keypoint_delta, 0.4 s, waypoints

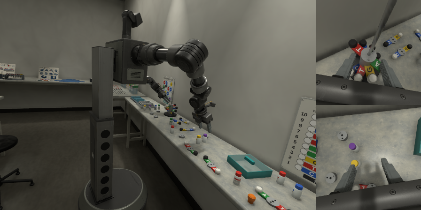R 318 335 887, 41 87 28, 57 0 -82, 58. L 139 327 1542, 72 65 -25, -33 0 -94, 55. Base. Camera 467, 2 24 97, 100 -9 0

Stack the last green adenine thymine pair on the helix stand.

R558518387546505446479505456 L439479581451544512456543520
